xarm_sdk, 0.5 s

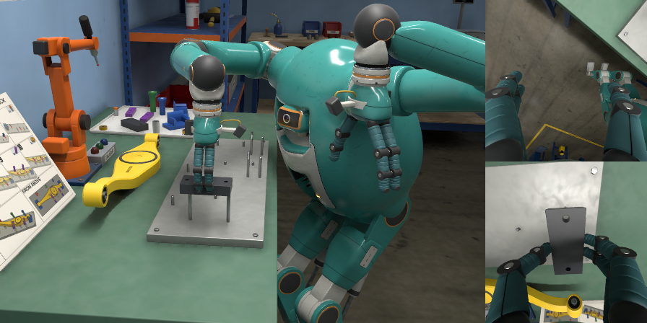R 460 158 920, 0 0 -100, 50 87 0, 44, tips 0 -29 145, 12 32 147, -12 32 147. L 300 466 1034, -1 -1 -100, 0 -100 1, 126, tips 0 75 145, 12 -74 147, -12 -74 147. Base. Camera 842 1087 1330, -42 -84 -34, -90 44 3
right.set_servo_cartesian([460.2, 158.1, 920.5, -179.9, 0.2, 149.9])
right.set_gripper_position(295)
right.move_thumb(0.0, -29.0, 144.6)
right.move_index(11.5, 32.0, 147.0)
right.move_middle(-11.5, 31.7, 146.9)
left.set_servo_cartesian([300.0, 466.2, 1034.4, 179.6, 0.4, 0.0])
left.set_gripper_position(850)
left.move_thumb(0.0, 75.1, 145.4)
left.move_index(11.5, -74.1, 146.5)
left.move_middle(-11.5, -74.1, 146.5)
base.move(0.0, 0.0, 0.0)

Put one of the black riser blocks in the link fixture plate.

right.set_servo_cartesian([454.9, 160.1, 913.1, -180.6, 0.2, 150.4])
right.set_gripper_position(194)
right.move_thumb(0.0, -5.1, 136.2)
right.move_index(11.5, 9.1, 140.7)
right.move_middle(-11.5, 8.3, 140.7)
left.set_servo_cartesian([300.1, 465.9, 1034.6, 179.7, 0.4, 0.0])
base.move(0.0, -0.1, 0.0)
